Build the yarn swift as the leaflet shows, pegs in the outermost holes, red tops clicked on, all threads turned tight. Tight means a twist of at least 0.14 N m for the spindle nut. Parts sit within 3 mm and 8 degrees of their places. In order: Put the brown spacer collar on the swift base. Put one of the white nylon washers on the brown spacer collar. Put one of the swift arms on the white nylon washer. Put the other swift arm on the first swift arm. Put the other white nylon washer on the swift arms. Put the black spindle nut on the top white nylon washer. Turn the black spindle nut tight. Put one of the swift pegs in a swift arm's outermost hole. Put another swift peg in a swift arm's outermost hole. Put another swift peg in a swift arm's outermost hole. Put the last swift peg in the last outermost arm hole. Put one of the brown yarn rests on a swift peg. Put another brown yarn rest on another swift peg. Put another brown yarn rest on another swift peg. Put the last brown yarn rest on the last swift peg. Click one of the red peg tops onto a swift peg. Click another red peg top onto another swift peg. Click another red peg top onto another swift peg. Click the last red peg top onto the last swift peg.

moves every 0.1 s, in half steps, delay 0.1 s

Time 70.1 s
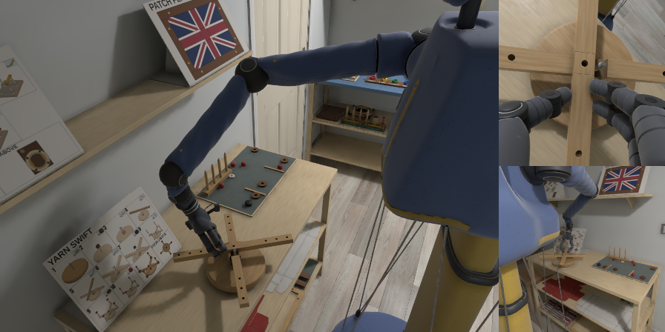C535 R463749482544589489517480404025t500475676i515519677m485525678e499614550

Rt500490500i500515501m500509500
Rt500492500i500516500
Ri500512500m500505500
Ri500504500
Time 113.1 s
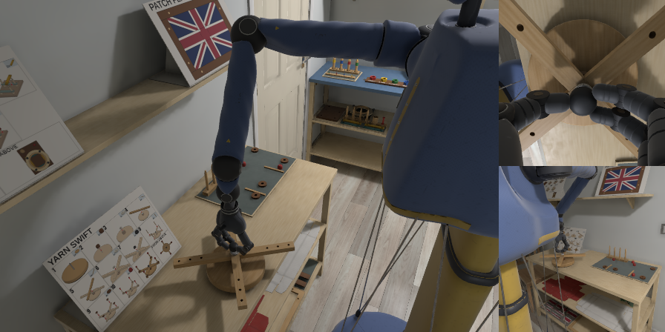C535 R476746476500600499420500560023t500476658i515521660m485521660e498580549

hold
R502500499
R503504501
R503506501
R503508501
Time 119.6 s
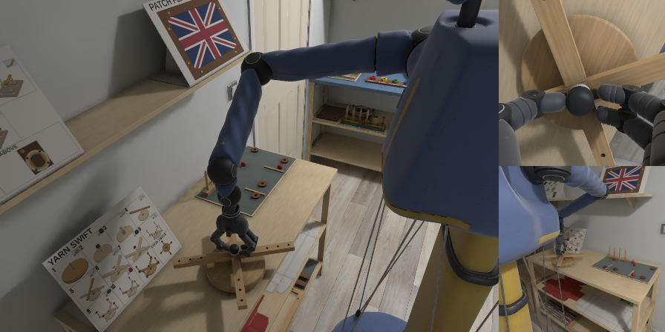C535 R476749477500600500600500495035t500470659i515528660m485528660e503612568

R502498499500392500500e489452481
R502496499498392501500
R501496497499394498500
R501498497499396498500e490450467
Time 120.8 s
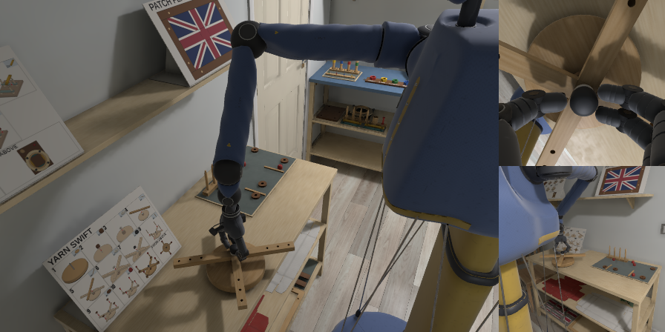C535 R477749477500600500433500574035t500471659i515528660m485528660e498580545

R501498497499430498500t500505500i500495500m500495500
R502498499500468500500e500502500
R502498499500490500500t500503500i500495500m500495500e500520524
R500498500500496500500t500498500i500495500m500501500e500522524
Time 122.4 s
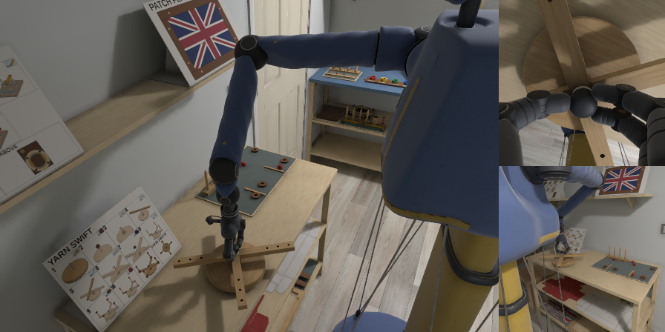C535 R475749477500600500539500592022t500476658i515520660m485522660e501602563

R511498495500606500500e511556526
R510498493500606500500
R510498493500604500500
R510500493501602502500
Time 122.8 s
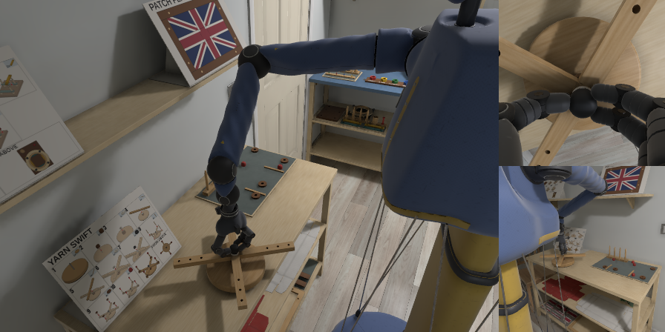C535 R475749477500600500592500539022t500476658i515520659m485521660e504613569

R509498492501594502500e507534506
R509498492500588500500e503518503
R507498490500592500500
R507498490501600502500
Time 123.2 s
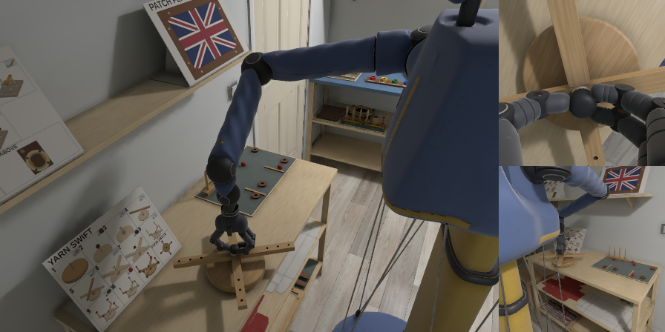C535 R476749478500600500593500464022t500476658i515519659m485521659e505618571

R507498490501604502500
R507498490501606502500
R507498490501604502500e513544505
R505498491501602502500e511534504
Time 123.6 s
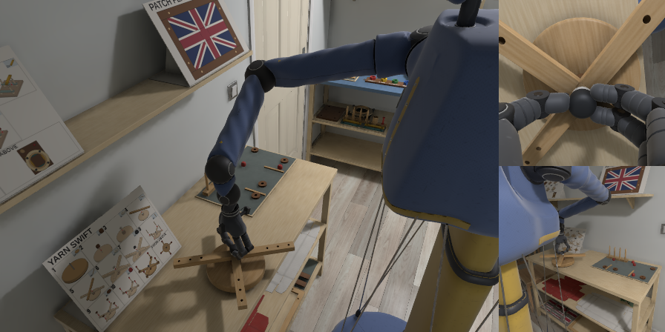C535 R476749478500600500552500414022t500476658i515519659m485521659e508628574

R505500491501600502500
R505500491503602501500
R506500493502602499500
R504498494501602502500
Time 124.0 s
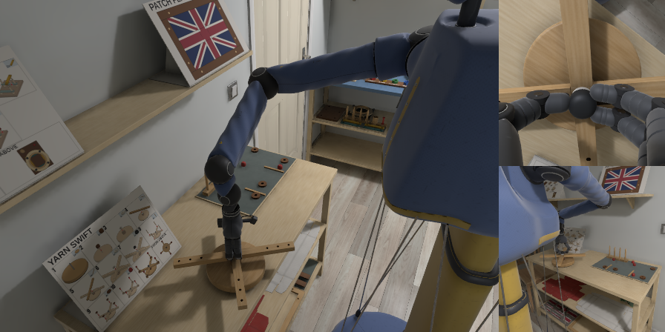C535 R476749477500600500482500402022t500476658i515519659m485521659e511635575

R504498494501602502500e512532501
R504500494503602501500
R504500494503602501500
R505500496503602501500
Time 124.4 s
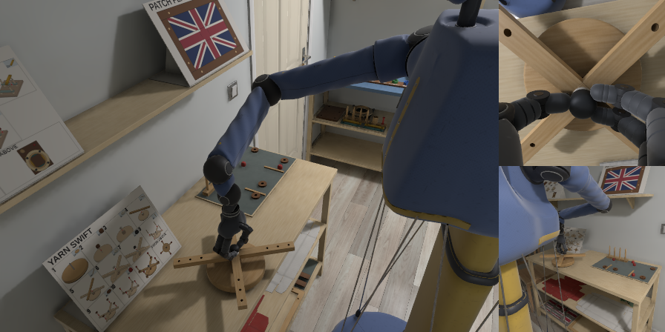C535 R476749477500600499420500439022t500476658i515519659m485521659e513642575

R505500496503580501500
R505498496503540501500
hold
R505498496500500500500
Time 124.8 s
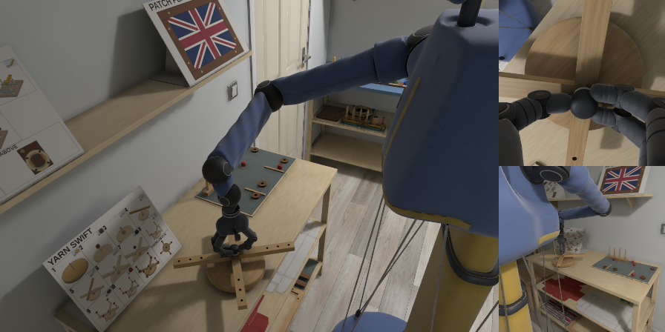C535 R476749477500600500402500480021t500477657i515518659m485522659e515645575

hold
Rt500506497i500495498m500493497e496490500
Rt500499500i500499500m500499500e491480500
R503498497500498500500t500498500i500501500m500501500e491476500
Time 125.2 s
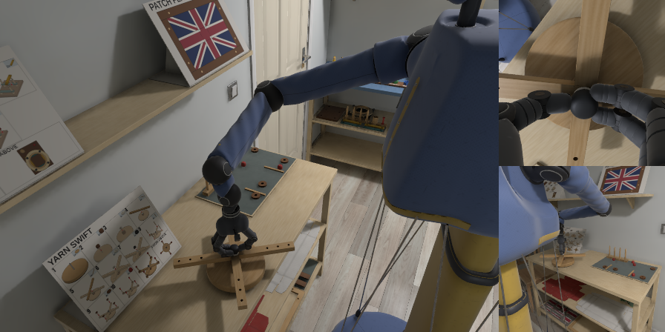C535 R476749477500600500402500480022t500477657i515519659m485523660e514643575

R503498497500496500500t500497500i500502500m500502500e491476500
R503498497500492500500t500497500i500503500m500503500e497492499
R503498497500484500500t500495501i500507500m500504500e503508501
R504498498500462500500t500497501i500508501m500504500
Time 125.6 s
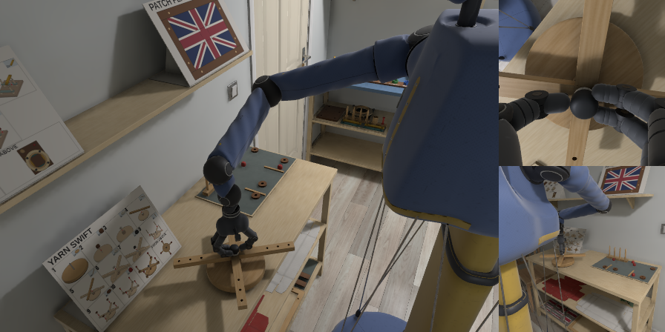C535 R476749477500600500403500475029t500473658i515523659m485527660e513641575

R502500499500430500500
R501498497500406500500i500502500
R500496496500398500500m500499500e488466497
R501496497499398498500i500499500
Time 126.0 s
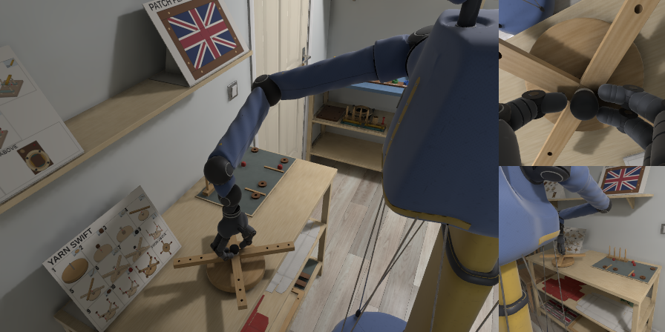C535 R477750477500600500428500430036t500471658i515528660m485529660e511637574

R499498498499398498500
R500498500500398500500e488464497
R502496499500398500500
R499496498497398499500
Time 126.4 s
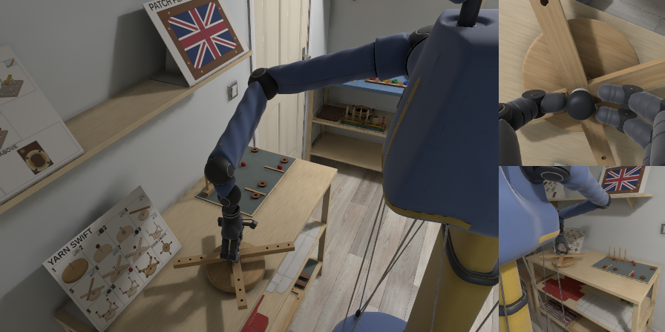C535 R477750477500600500494500400035t500471659i515528660m485528660e508629573

R501498497499398498500e487462490
R499498498500398500500
R500496496500398500500
R501496497499398498500e488460488
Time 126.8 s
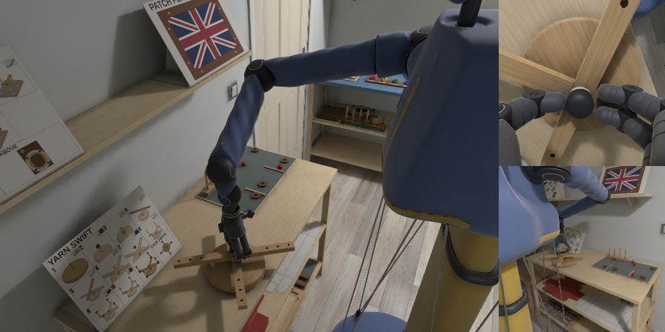C535 R476750477500600500563500422035t500470659i515528660m485528660e506621571

R501496497499396498500
R500496496500396500500e487456480
R501498497500396500500
R501498497499394498500e488452477
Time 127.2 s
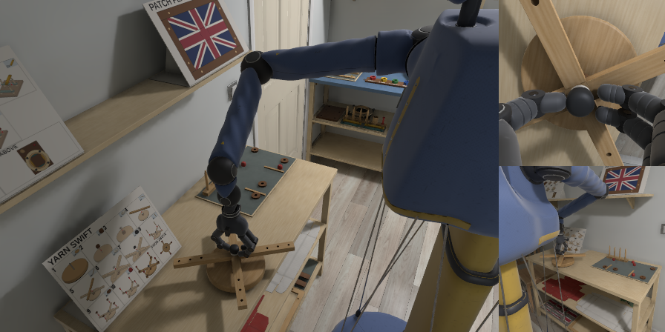C535 R476749477500600500599500486035t500470659i515528660m485528660e503611567

R501496497499394498500
R501496497498394501500
R503496497498392501500e490450472
R502496499499394498500
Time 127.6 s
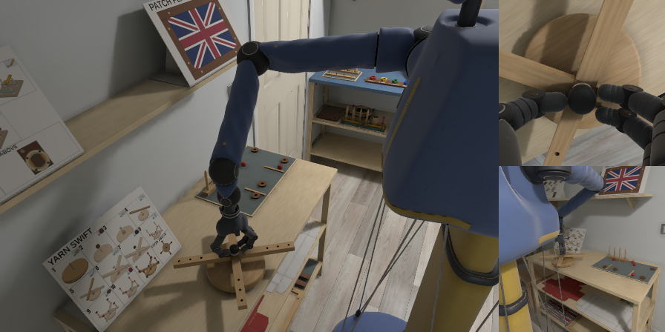C535 R476750477500600500581500559035t500471659i515528660m485528660e501601562

R501496497499392498500
R499498498500392500500
R501496497500394500500
R501498497500394500500e494450457
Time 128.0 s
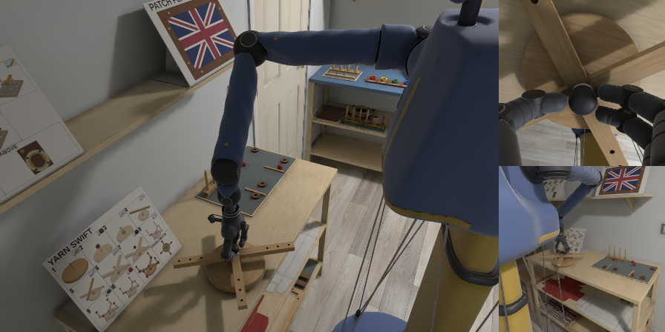C535 R476749476500600500516500599035t500471659i515528660m485528660e499590554

R501496497499392498500
R502496499499388498500
R502496499499388498500
R500498500500388500500
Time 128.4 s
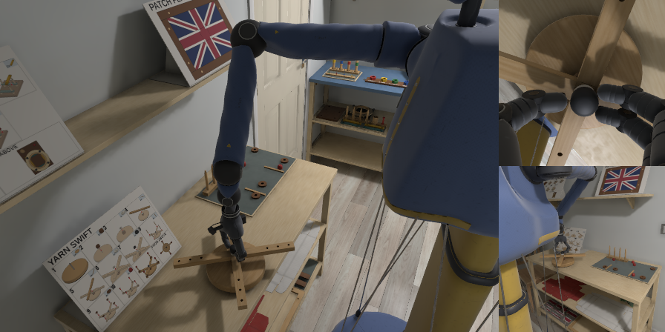C535 R477749477500600500440500580035t500471659i515527660m485528660e498579544

R501498497500412500500t500505500i500495500m500495500
R501498497500450500500e501488487
R500496500500482500500i500495500m500495500
R502498499t500498500i500495500m500495500
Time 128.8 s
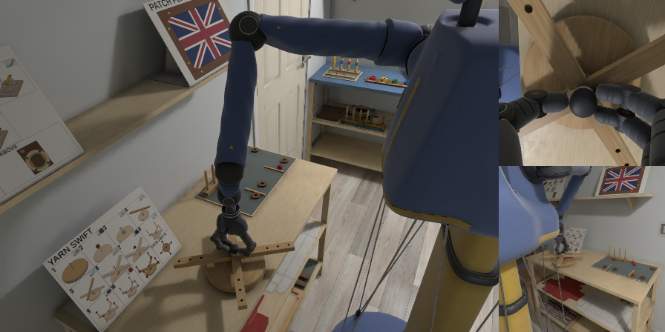C535 R477749477500600500408500540027t500474659i515524660m485524660e498575539

R502498499500498500500i500495500m500501500
R502498499500498500500i500495500
R503498497500522500500t500503499i500498499m500497499
R503498497500566500500t500509496i500495497m500492497
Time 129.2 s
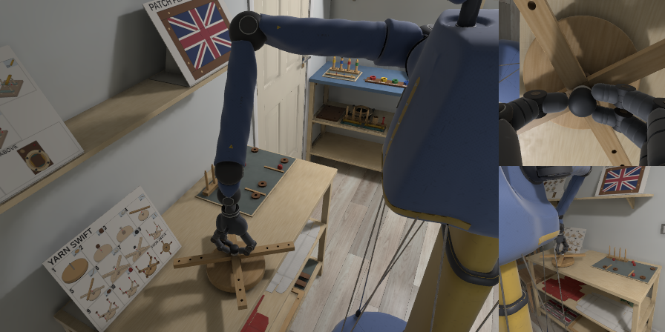C535 R476749477500600500408500539028t500472659i515520660m485524660e498575539

R504500498500598500500
R504498500500610500500t500508496i500494496m500491496
R504498500501612502500t500509496i500492496m500490496
R506498499501612502500t500510495i500491495m500489495
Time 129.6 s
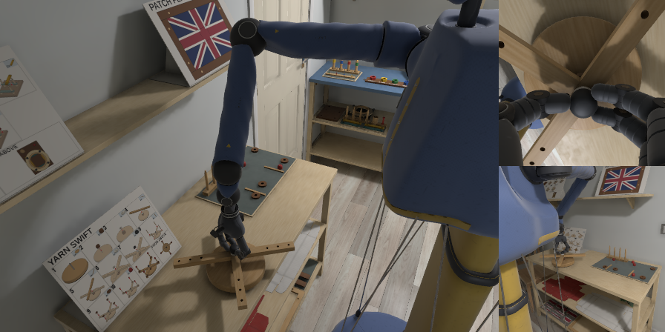C535 R476750476500600500462500592022t500476657i515520659m485522660e498586550

R507498497501612502500t500512494i500489494m500488494
R507498497500610500500t500513494i500488494m500487494
R509498496500610500500e508556538
R509498496500610500500e509554531
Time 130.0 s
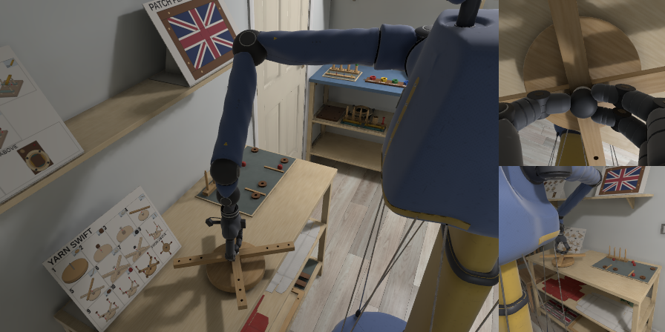C535 R475750477500600500530500595022t500476657i515520659m485521660e500597560

R509498496500610500500e509552531
R510498493501608502500
R510498493501606502500
R508498492500604500500
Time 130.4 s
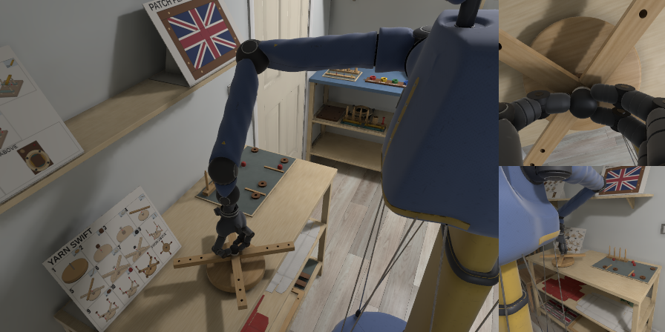C535 R476750477500600500589500547022t500476658i515519659m485521660e502607566

R508498492500606500500
R508498492501606502500e512552512
R507498490503606501500e512546512
R507498490501606502500e512544512
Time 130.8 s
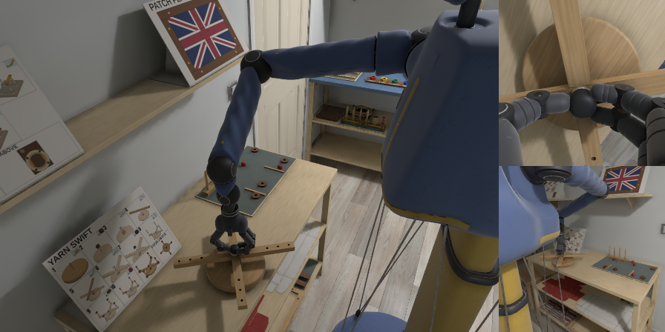C535 R476750478500600500593500464021t500476658i515519659m485520659e505617570

R505498491501608502500
R505498491501606502500
R505498491503606501500
R503498492503604501500
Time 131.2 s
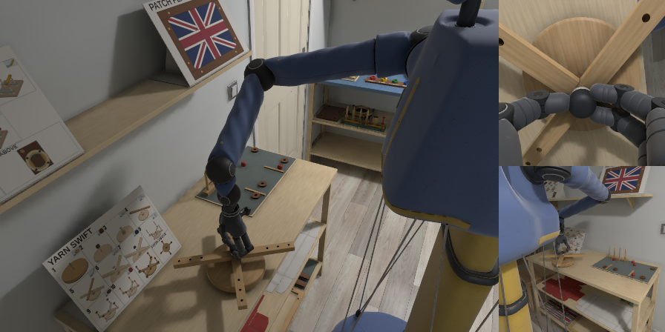C535 R476750477500600500542500409021t500476658i515518659m485520659e508627573

R503500492501602502500e512538503
R503500492501600502500
R504500494503602501500
R504498494503602501500
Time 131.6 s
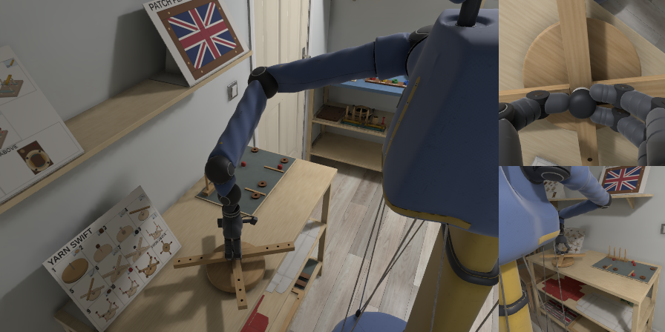C535 R476750477500600500471500404021t500476658i515518659m485520659e511635575

R504498494503602501500e512534501
R505500496501602502500
R505500496501602502500
R505500496502600499500e510528498
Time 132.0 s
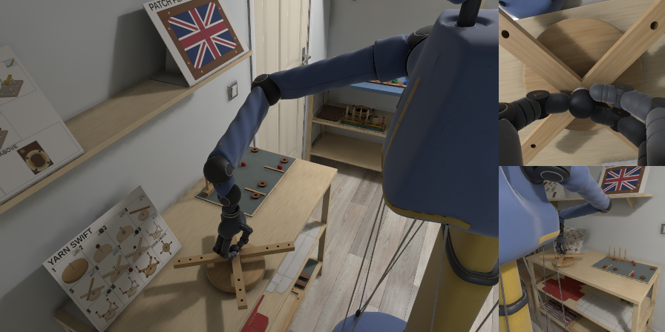C535 R476750477500600499419499441021t500476657i515519659m485521659e513642576

R505500496502576499500
R505500498502536499500
R505500498
hold
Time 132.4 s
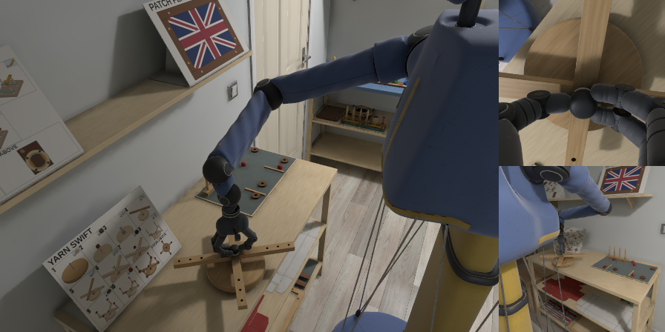C535 R476749477500600499402500480021t500477657i515519659m485522660e514644575

Rt500512494i500489495
Rt500506497i500495498m500494498
Rt500499500i500499500m500499500e494486496
R504500498502498499500t500498500i500501500m500501500e489476496
R503498497502496499500t500497500i500503500m500502500e489476496
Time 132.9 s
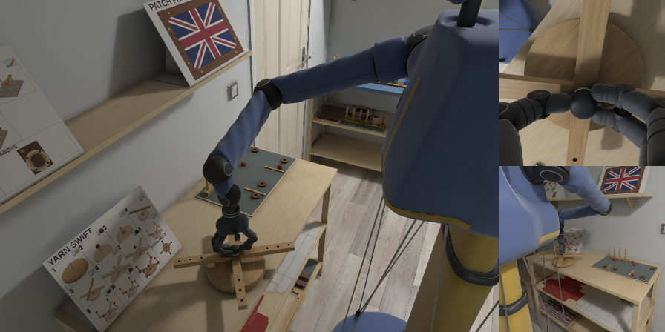C535 R476749477500600500402500480023t500476658i515520660m485523660e513641575

R503500497500492500500t500496500i500504500m500503500e497494499
R503498497500484500500t500496500i500507500m500504500e503504501
R504498498500458500500t500497501i500506500m500504500
R501498497500426500500m500503500
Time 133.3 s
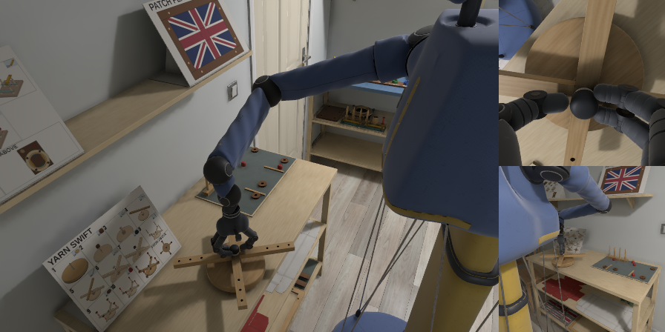C535 R477750477500600500404500471032t500472658i515525660m485527660e513640575

R499498498500404500500m500502500
R499498498500400500500m500500501e486464497
R502498499500398500500m500499500
R500496500500398500500
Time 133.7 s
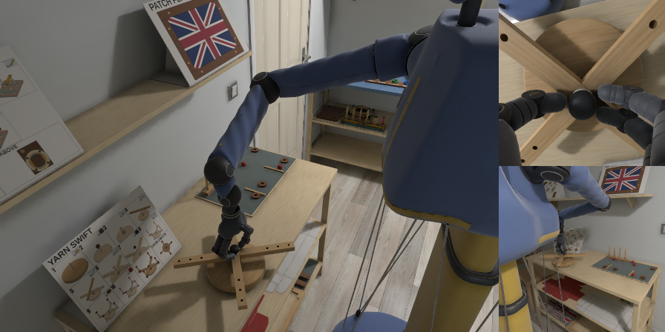C535 R477750477500600500444500417036t500471658i515528660m485529660e510633574

R502496499499398498500
R499496498499398498500e488464492
R501498497499398498500
R500498496498398501500e487458490
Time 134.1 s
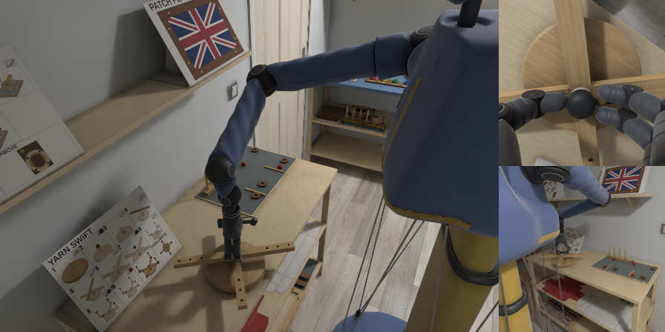C535 R476750477500600500515500401035t500471659i515528660m485528660e507626572

R503498497499400498500
R499496498500398500500
R499496498500396500500
R501496497499396498500e487452486
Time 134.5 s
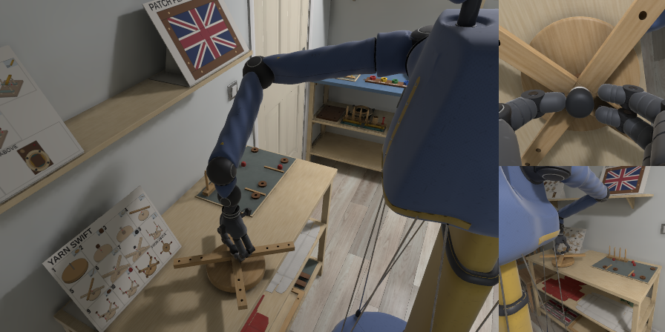C535 R476750477500600500583500445036t500470659i515528660m485528660e505617570

R501498497499394498500
R501496497500394500500
R501496497500392500500e489454474
R501498497499394498500
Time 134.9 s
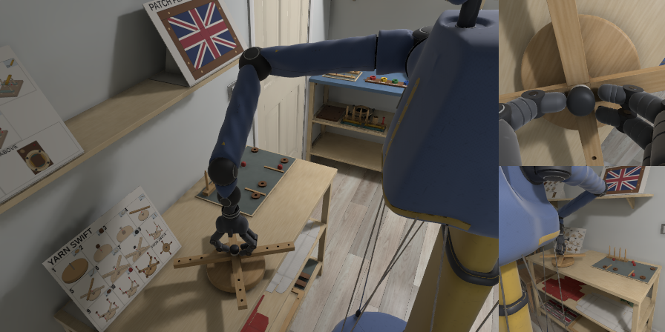C535 R476750477500600500598500519035t500470659i515528660m485528660e502607565

R501498497499392498500
R502498499497392499500e491452474
R501496497498394501500
R499496498500394500500
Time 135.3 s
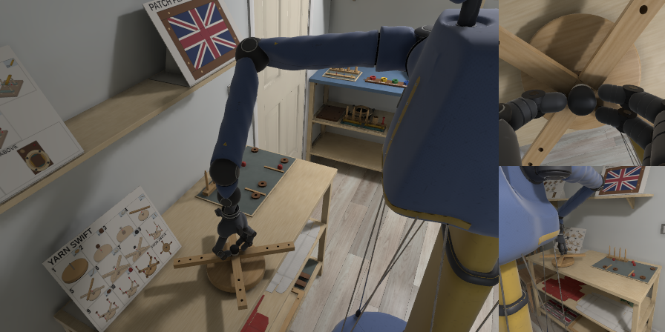C535 R476750477500600500564500577035t500470659i515528660m485528660e500596559

R501496497500394500500
R501496497499394498500e494452457
R502496499499392498500
R501496497500392500500
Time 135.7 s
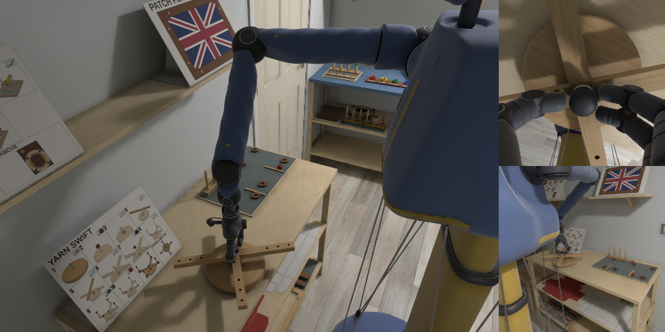C535 R476750476500600500493500600035t500470659i515528660m485528660e498585550

R504498498500388500500
R499496498500388500500e499454444
R499496498499390498500t500502500i500499501m500498500
R501496497499418498500t500505500i500496501m500495500
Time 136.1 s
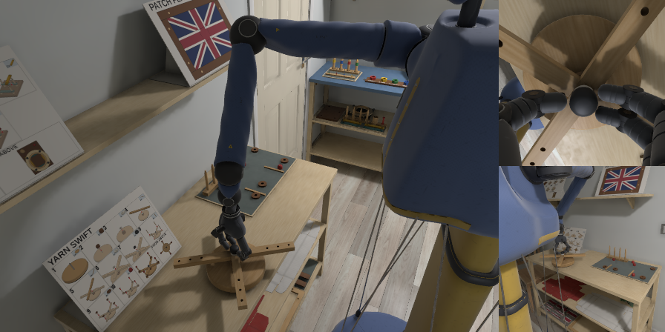C535 R477750477500600500423500564035t500471659i515528660m485528660e498575538

R502498499500458500500e500494491
R503500501500486500500t500504500i500495500m500495500
R501498502500496500500t500498500i500494500m500500499
R502498499500498500500i500494500m500501500
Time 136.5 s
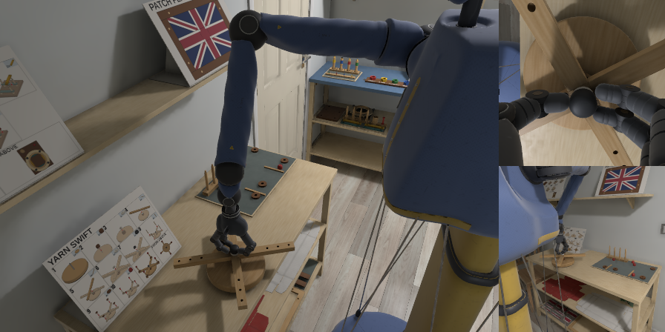C535 R477750477500600500408500538027t500475659i515524660m485524660e498574536

R502498499500500500500i500495500
R503498497500532500500t500501499i500499499m500499500
R503498497500574500500t500506498i500496498m500496499
R504500498500602500500t500509496i500494496m500493497
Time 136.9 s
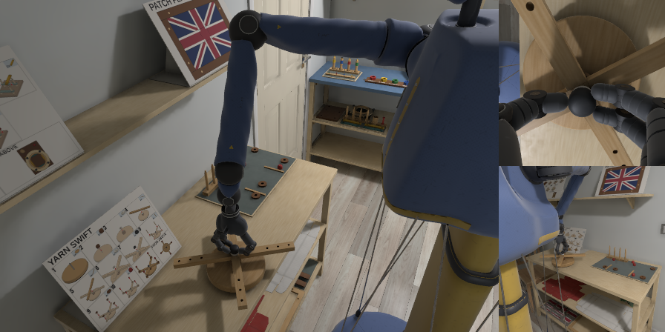C535 R477750476500600500414500552027t500473658i515520661m485525660e498577541

R503500501501610502500t500510496i500492496m500492497
R504500500501610502500t500510495i500490495m500490496
R504498498501610502500t500511495i500490495m500490496
R505498498500612500500t500512494i500489494m500489495
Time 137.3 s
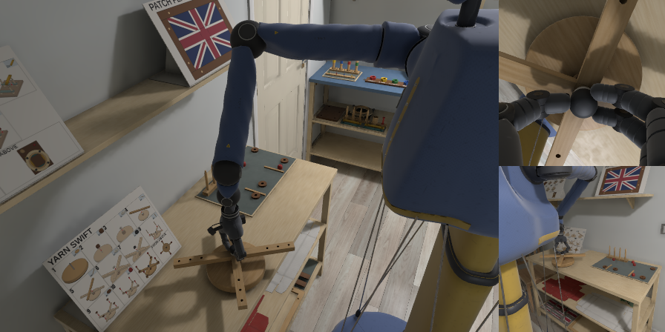C535 R476750476500600500485500599022t500476657i515518660m485523659e498588552

R506498499500610500500t500513494i500489494m500489495e505554541
R508498499503608501500t500515493i500487494m500487494
R507496497503608501500m500487495
R509496496501608502500
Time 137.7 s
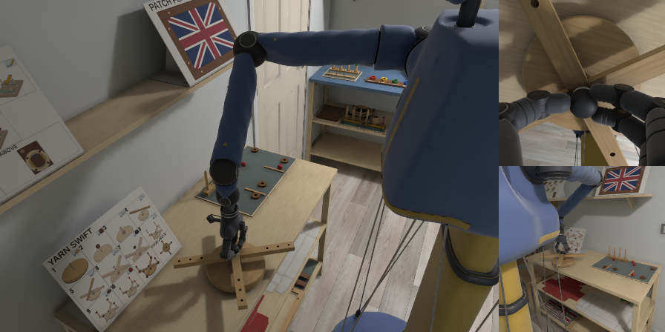C535 R475750477500600500560500580021t500476657i515518659m485522659e500599561

R509498496501606502500
R508498494501606502500e510552524
R508498494501606502500e510552518
R509498492503604501500e511548519
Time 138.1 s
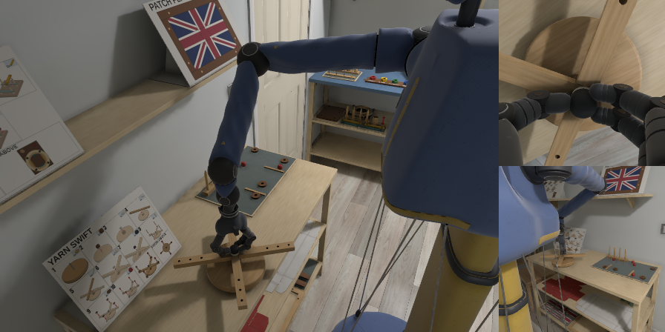C535 R476750477500600500599500516021t500476657i515517660m485521660e503609567

R509498492502606499500e512552517
R508498492500606500500e513552514
R507498490501606502500e514548516
R507498490501604502500e512550508
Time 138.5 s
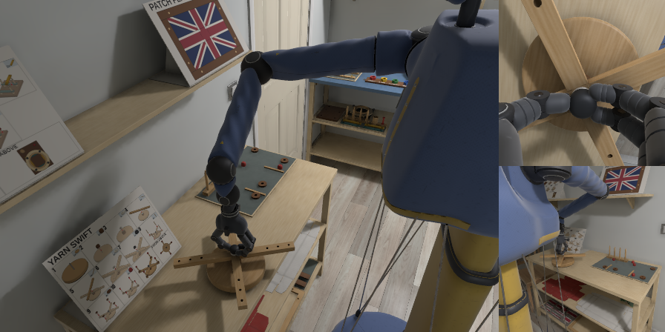C535 R476750478500600499587499451021t500476657i515517660m485521660e505619571

R505498491503606501500e512546508
R505498491503604501500e512546503
R505498491503606501500e513544505
R505498491501604502500e513542505
